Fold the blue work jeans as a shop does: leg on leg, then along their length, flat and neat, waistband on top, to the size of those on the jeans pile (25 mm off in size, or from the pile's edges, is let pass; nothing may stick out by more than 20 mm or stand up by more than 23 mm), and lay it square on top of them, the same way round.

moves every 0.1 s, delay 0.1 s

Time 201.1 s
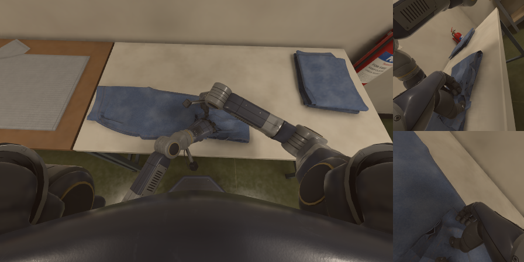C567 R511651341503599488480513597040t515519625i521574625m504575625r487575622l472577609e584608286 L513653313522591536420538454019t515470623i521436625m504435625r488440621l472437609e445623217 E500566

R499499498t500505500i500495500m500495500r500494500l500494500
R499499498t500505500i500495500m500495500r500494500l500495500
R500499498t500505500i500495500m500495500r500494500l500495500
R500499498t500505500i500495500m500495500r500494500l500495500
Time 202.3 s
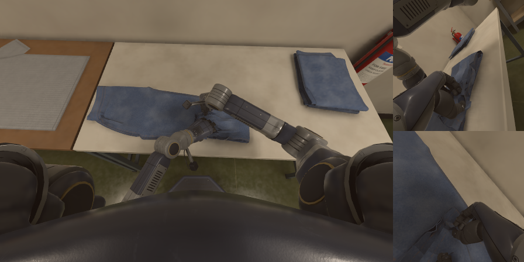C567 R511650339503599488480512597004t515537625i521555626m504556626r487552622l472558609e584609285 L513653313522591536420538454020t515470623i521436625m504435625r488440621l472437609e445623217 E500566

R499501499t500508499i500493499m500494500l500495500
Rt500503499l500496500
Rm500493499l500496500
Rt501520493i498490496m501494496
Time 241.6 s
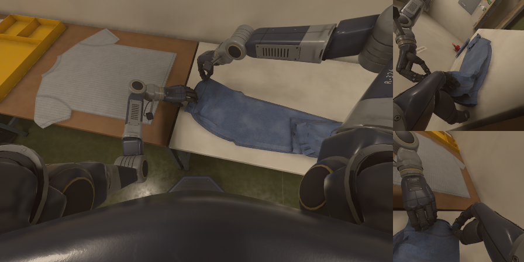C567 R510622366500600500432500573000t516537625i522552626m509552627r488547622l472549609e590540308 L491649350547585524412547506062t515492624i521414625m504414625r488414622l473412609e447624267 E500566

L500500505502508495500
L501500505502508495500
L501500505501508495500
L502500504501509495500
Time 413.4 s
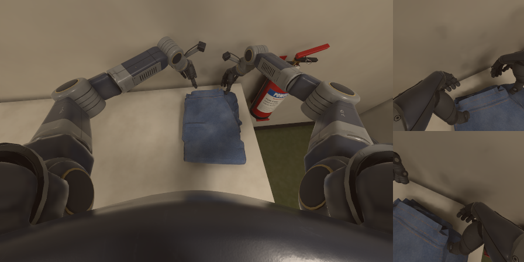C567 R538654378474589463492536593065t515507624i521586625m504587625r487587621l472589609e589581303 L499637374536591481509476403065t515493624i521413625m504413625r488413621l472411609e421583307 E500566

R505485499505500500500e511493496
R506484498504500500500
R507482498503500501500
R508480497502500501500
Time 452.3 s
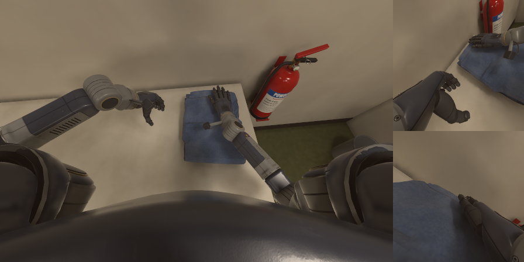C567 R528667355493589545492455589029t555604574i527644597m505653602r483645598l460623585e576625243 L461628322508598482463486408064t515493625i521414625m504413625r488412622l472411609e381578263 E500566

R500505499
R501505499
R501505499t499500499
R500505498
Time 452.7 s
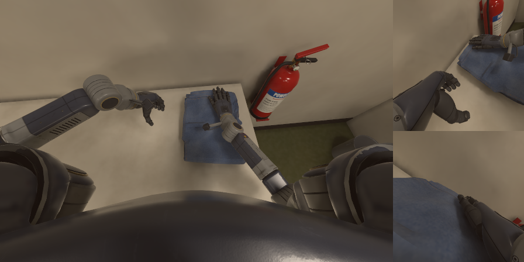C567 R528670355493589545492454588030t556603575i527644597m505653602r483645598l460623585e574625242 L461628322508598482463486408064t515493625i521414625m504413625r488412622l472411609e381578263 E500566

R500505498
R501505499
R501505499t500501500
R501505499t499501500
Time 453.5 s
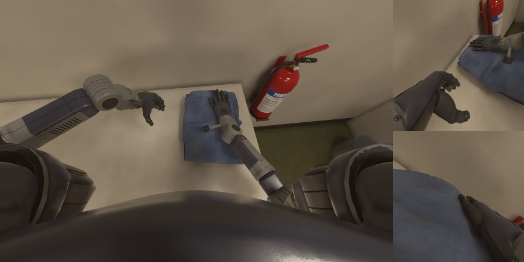C567 R528674355492589546492454588029t555604574i527644596m505654602r483645597l460623585e572626241 L461628322508598482463486408064t515493625i521414625m504413625r488412622l472411609e381578264 E500566

R501505499
R501506499t501499501i499498502
R501507499r500500501
R501507499i499498503
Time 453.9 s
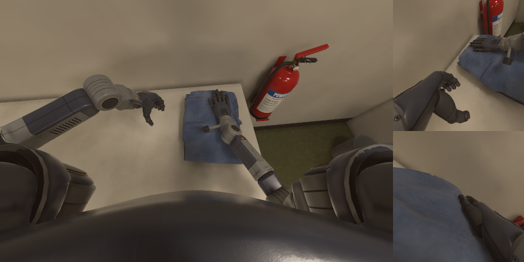C567 R527674355492588546492454588030t555604574i527644595m505654601r483645597l460623584e571626241 L461628322508598482463486408064t515493625i521414625m504413625r488412622l472411609e381578264 E500566

R501508499l500499501
R502509499i500497503
R502510499i500497504m499499501r500498502l500498502
R502511499t502499501i500496504m499498502
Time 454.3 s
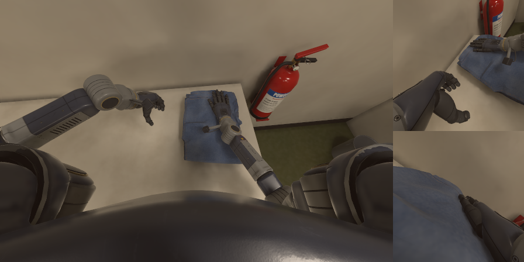C567 R527675356492588546492453588030t555604574i527645596m505654601r482646596l460624584e570626241 L461628322508598482463486408064t515493625i521414625m504413625r488412622l472411609e381578264 E500566

R502512499r500498501
R502513500r500498501
R502514500t503498502l500498502
R502515499i500495505r500498502l500498503
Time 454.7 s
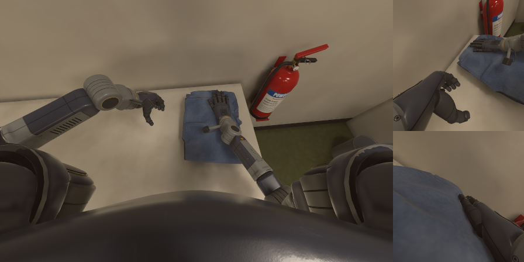C567 R527676356492588546492453588030t555605574i527645595m504654601r482646596l460623584e570626242 L461628322508598482463486408064t515493625i521414625m504413625r488412622l472411609e381578264 E500566

R501500501500500500500m500498503r500498503l501498503
R502500501500500499500t501498502i500495506
Rt502498502i500495505r501498503
hold
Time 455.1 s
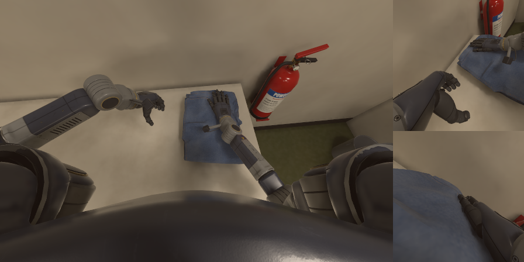C567 R527674355491589545492454588030t556604575i527643597m504653602r482645597l460622586e571626242 L461628322508598482463486408064t515493625i521414625m504413625r488412622l472411609e381578264 E500566

Ri500497504
Rm500499501
hold
R502506498499500499500t501500500
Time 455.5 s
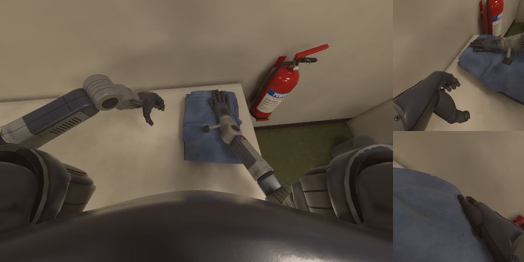C567 R527674356492588546492453588030t557603575i527643598m504653603r482644598l460622586e571626241 L461628322508598482463486408064t515493625i521414625m504413625r488412622l472411609e381578264 E500566

R502508498i500498502m500499500
R502509499t500500499l501500500
R502509499t502499500
R502510499t500499500m500500501
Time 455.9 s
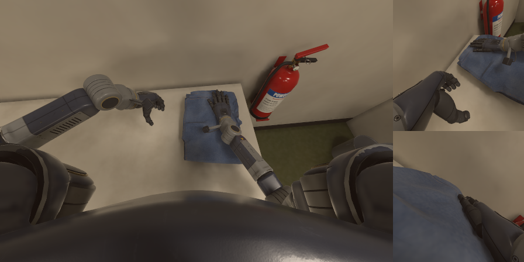C567 R527675356492588546492453588029t556604574i527643597m504653602r482644598l460622586e570626241 L461628322508598482463486408064t515493625i521414625m504413625r488412622l472411609e381578264 E500566

Rm500500501r500499501l500499501
Rt500499501m500500501
hold
Rt500500502
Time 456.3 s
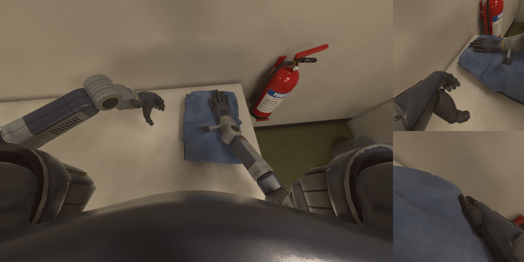C567 R527675356492588546492453588030t555604574i527644596m505654601r483645597l461623585e570626242 L461628322508598482463486408064t515493625i521414625m504413625r488412622l472411609e381578264 E500566

Rt501499502m499498502
Ri499496504l500499501
Rl500499501
Rt501499501
hold
Rm500498502 L501500500
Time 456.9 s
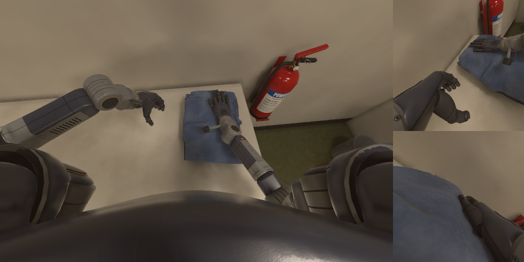C567 R527675356492588546492453588029t555604574i527644596m504653602r482645597l460623585e570626242 L461628322508598482463486408064t515493625i521414625m504413625r488412622l472411609e381578264 E500566

hold
Rr500498502
R502507499i500496505l500498502
R502504499
R502500500t502499501m500499501r500499502
R502495499499501499500
R502488497t501499501
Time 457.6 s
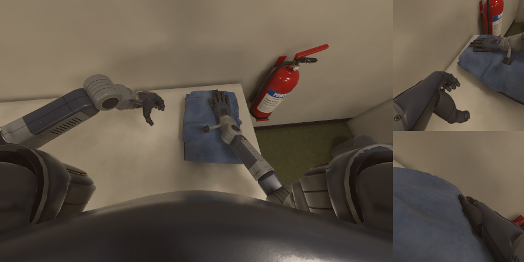C567 R527674355492589546492454588029t556603575i527642598m504653603r482645598l460622586e572626242 L461628322508598482463486408064t515493625i521414625m504413625r488412622l472411609e381578264 E500566

R501484495l500500501
R501485491500499500500t499500500i500499501m500501499r500500499l500501499
R501489487500498500500t499501499i500501498r500501499
R502494484500497500500i500503496r500501498
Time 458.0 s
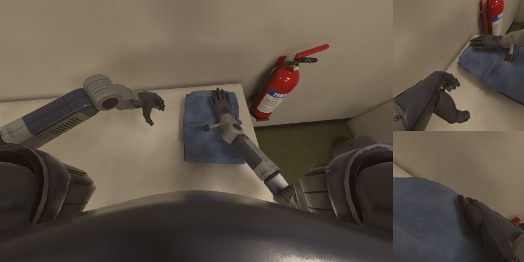C567 R528668353493589545492455589028t557603575i527640601m504652603r482644599l460622586e578624242 L461628321508598482463486408064t515493625i521414625m504413625r488412622l472411609e381578263 E500566

R503497482500497501500e524489498
R504499480499497501500e528486500
R504500478499496500500i500501499e529485502
R504500477499496500500e528484502
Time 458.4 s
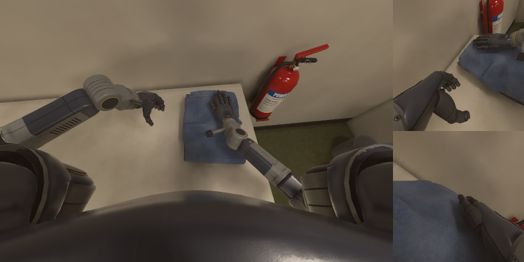C567 R529667346490589544488455588029t556604574i527643597m504653602r482644597l460622585e588620241 L461628322508598482463486408064t515493625i521414625m504413625r488412622l472411609e381578264 E500566

R503500478499497501500e524484502
R502500479500498501500e519486502
R502502481e516489503
R501503484e511492503
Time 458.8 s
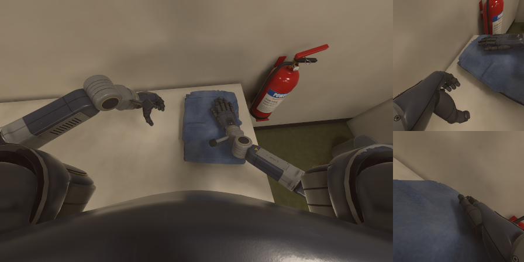C567 R530667336488589543484455588029t556604574i527643597m504653602r482645597l460622585e599613242 L461628322508598482463486408064t515493625i521414625m504413625r488412622l472411609e380578263 E500566

R500503487e507494503
R500502491e506495504
R500501494e505496505
hold
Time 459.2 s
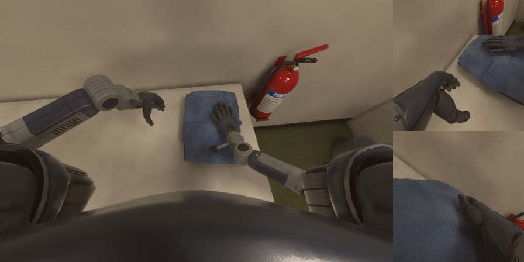C567 R530668331488589544484455588029t556604574i527643597m504653602r482645597l460622585e603610243 L461628322508598482463486408064t515493625i521414625m504413625r488412622l472411609e381578264 E500566

hold
hold
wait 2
R500501499
R500502499500499501500
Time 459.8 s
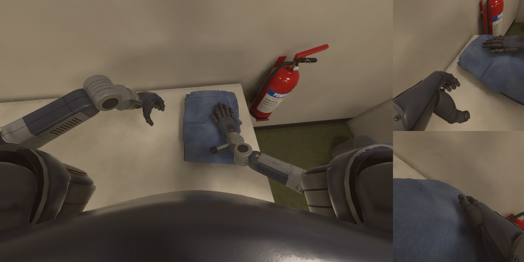C567 R530668330488589543484455588029t556604574i527643597m504653602r482645597l460622585e603609244 L461628322508598482463486408064t515493625i521414625m504413625r488412622l472411609e381578264 E500566

R500503498
R500505499
R500506499
R500505499
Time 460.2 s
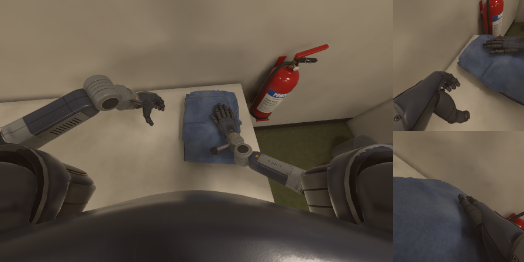C567 R530670330487589543484455588029t556604574i527643597m504653602r482645597l460622585e603610243 L461628322508598482463486408064t515493625i521414625m504413625r488412622l472411609e381578264 E500566

R500505499
R500505499
R501505499
R501505499
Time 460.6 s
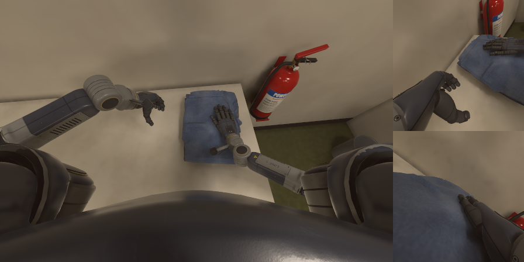C567 R530672330487589543484455588029t556604574i527643597m504653602r482645597l460622585e602611243 L461628322508598482463486408064t515493625i521414625m504413625r488412622l472411609e381578264 E500566

R500506499
R500506499r500500501
R501506499
R501507499
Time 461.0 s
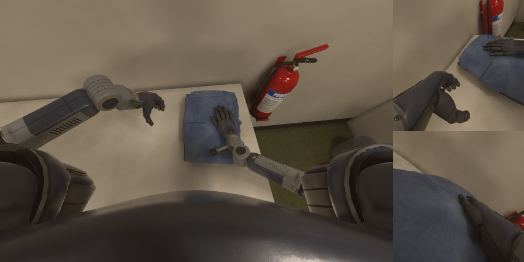C567 R530674330486589543484455588029t555604574i527644596m504654601r482646596l460623585e601611243 L461628322508598482463486408064t515493625i521414625m504413625r488412622l472411609e381578264 E500566

R500508499r500498502
R500509499m500499501
R501510499i500499501r500498502
R501511499m500499502
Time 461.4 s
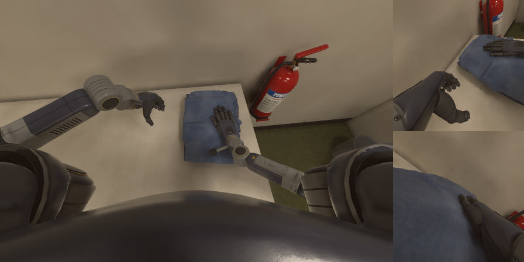C567 R530675330486589544484455588030t555604574i527644596m504654601r482646596l460623585e601612244 L461628322508598482463486408064t515493625i521414625m504413625r488412622l472411609e381578264 E500566

R501512499r500497503
R501513499i500499502
R502513499t501499501m501497503r500497504
R502514499r501496504
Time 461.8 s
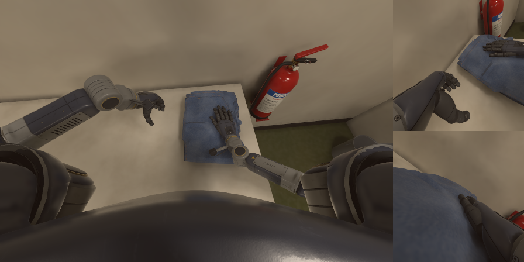C567 R529675331486589544485454588030t555605574i526644596m504655600r482646596l460623584e601612244 L461628322508598482463486408064t515493625i521414625m504413625r488412622l472411609e381578264 E500566

R502512499t501498502i501498503r500495506l500499502
Rm501496504
Rm500496505r500495506l500498503
Rt502498503i500497503m500496505
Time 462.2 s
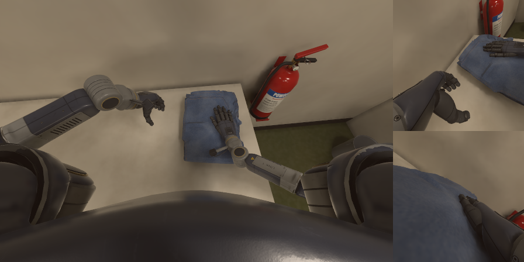C567 R530676331486588545485453587030t554605573i527645596m505655600r483646596l460624584e600612244 L461628322508598482463486408064t515493625i521414625m504413625r488412622l472411609e381578264 E500566

Rt503498503m500496505r500495506
Rl500498502
Rm500496505r500494506
hold
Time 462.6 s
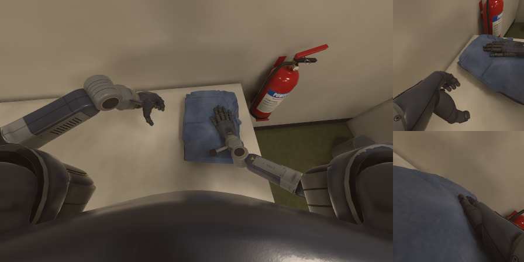C567 R530676331486588545485453587030t555604574i527644596m505654601r482646597l460623585e600612244 L461628322508598482463486408064t515493625i521414625m504413625r488412622l472411609e381578264 E500566

Rm500495505r500494506
hold
hold
R501511498i500497503
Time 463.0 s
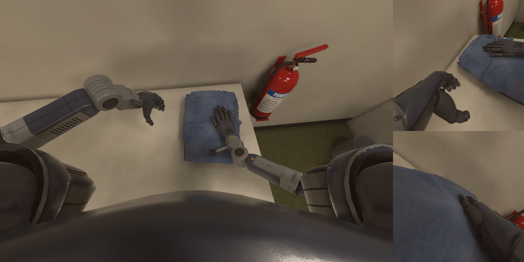C567 R530676331486588545485453587030t556604574i527644596m504654602r482645597l460623585e600612243 L461628322508598482463486408064t515493625i521414625m504413625r488412622l472411609e381578264 E500566

R501510498t502498503
R501508498r500494507l501498502
R501505498497500498500
R502502499i500498502m500496504
